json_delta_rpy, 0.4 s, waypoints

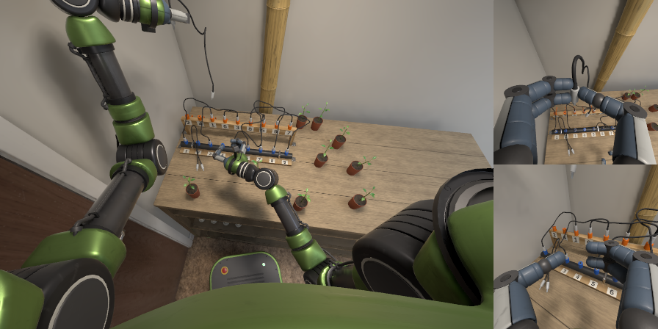R 569 10 1096, 95 24 -17, 25 -97 0, 27, tips 0 -23 129, 12 22 131, -12 21 131. L 724 106 1475, 84 -30 -46, -36 -93 -6, 5, tips 0 11 128, 12 -11 130, -12 -12 130. Base. Camera 101 -9 1709, 50 -7 -86, -13 -99 0

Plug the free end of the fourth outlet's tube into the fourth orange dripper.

{"right": {"position": {"x": 0.0, "y": -0.1, "z": 0.0}, "thumb": {"thumb_x": 0.0, "thumb_y": -0.1, "thumb_z": -0.1}, "middle": {"middle_x": 0.0, "middle_y": 0.1, "middle_z": -0.1}}, "left": {"position": {"x": 22.2, "y": 25.2, "z": -0.6}, "rotation": {"roll": 0.0, "pitch": -0.1, "yaw": 0.0}, "grip": 0.00, "thumb": {"thumb_x": 0.0, "thumb_y": -8.9, "thumb_z": -5.3}, "index": {"index_x": 0.0, "index_y": 7.6, "index_z": -3.9}, "middle": {"middle_x": 0.0, "middle_y": 7.8, "middle_z": -3.8}}, "base": {"forward": 0.0, "left": -0.1, "turn_left": 0.0}}
